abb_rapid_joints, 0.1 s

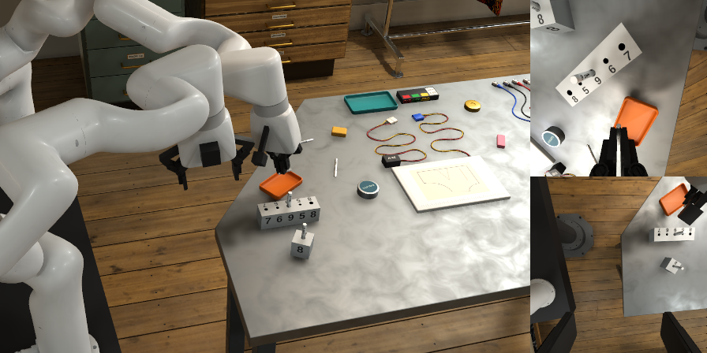R joints 40 -42 -22 133 -12 79 -58, 371 -267 258, 11 9 -99, 99 -13 10, 89. L joints 52 36 -18 79 9 54 -100, 595 -89 99, 19 -8 -98, -70 68 -20, 4. Camera 37 -1312 1182, 30 70 -64, 93 -35 5
T_ROB_R: MoveAbsJ [40.4,-41.6,-21.7,133.2,-12.3,78.6,-58.2], vmax, fine, tool0;
T_ROB_R: g_MoveTo 89.0;
T_ROB_L: MoveAbsJ [51.8,36.3,-17.8,79.2,8.9,54.3,-99.7], vmax, fine, tool0;
T_ROB_L: g_MoveTo 3.7;

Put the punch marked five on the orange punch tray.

T_ROB_R: MoveAbsJ [40.3,-41.7,-21.7,133.2,-12.3,78.6,-58.2], vmax, fine, tool0;
T_ROB_L: MoveAbsJ [56.6,36.2,-20.9,82.2,0.2,52.4,-98.9], vmax, fine, tool0;
T_ROB_L: g_MoveTo 0.0;
